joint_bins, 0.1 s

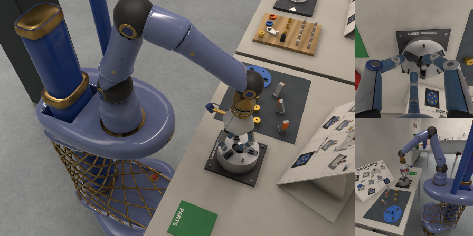R joints 22 18 32 112 -14 56 -42, 452 19 963, -5 -5 -100, 52 85 -7, 42, tips 0 -29 146, 25 14 146, -25 15 147. Torso joints 509. Base. Camera 550 -569 1817, -27 56 -78, 91 42 -2

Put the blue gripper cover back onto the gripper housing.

118 127 131 127 129 128 141 78 128 128 128 128 128 128 128 128 128 128 128 128 128
